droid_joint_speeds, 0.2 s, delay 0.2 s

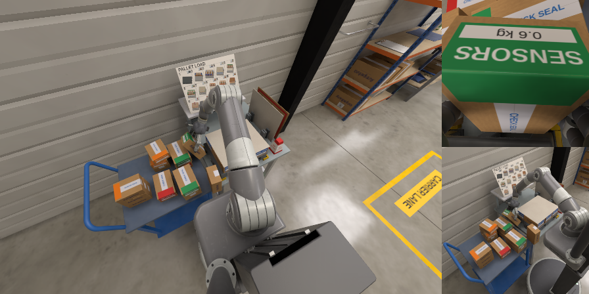R joints 15 68 11 72 -1 77 -32, 638 47 149, -28 52 -81, 93 -8 -37, 109, tips 0 -68 176, 30 64 178, 0 64 178, -30 64 178. Torso joints 845. Base. Camera 6 127 1003, 51 -24 -82, -42 -91 0

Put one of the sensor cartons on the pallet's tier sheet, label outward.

[-0.04, -0.47, -0.05, 0.33, 0.06, -0.04, 0.24, 0.38, 0.000, 0.000, 0.000, 0.000, 0.000, 0.000, 0.000, 0.000, 0.000, 0.000, 0.000, 0.000, 0.000, 0.000, 0.000, 0.00]
